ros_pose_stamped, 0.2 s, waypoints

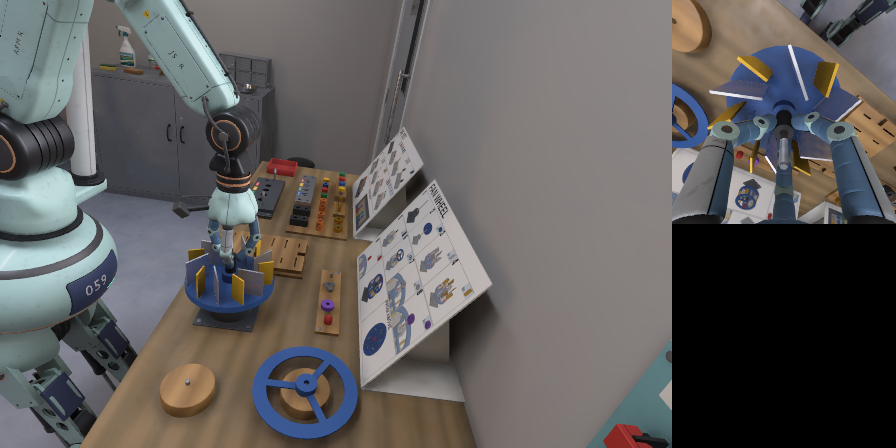R 385 -13 136, -1 -1 -100, -15 99 -1, 19, tips 0 -18 147, 16 9 146, -14 9 146. Base. Camera 607 -606 569, -4 88 -47, 98 12 14
pose: {position: {x: 0.3854, y: -0.0135, z: 0.1363}, orientation: {x: 0.077, y: -0.997, z: 0.007, w: 0.004}}
gripper: {position: 0.0193}
thumb: {thumb_x: 0.0000, thumb_y: -0.0179, thumb_z: 0.1465}
index: {index_x: 0.0158, index_y: 0.0093, index_z: 0.1463}
middle: {middle_x: -0.0143, middle_y: 0.0086, middle_z: 0.1461}
base: {forward: 0.0000, left: 0.0000, turn_left: 0.000}

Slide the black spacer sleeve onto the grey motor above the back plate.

pose: {position: {x: 0.3856, y: -0.0142, z: 0.1466}, orientation: {x: 0.077, y: -0.997, z: 0.007, w: 0.004}}
gripper: {position: 0.0416}
thumb: {thumb_x: 0.0000, thumb_y: -0.0345, thumb_z: 0.1465}
index: {index_x: 0.0293, index_y: 0.0168, index_z: 0.1463}
middle: {middle_x: -0.0288, middle_y: 0.0166, middle_z: 0.1460}
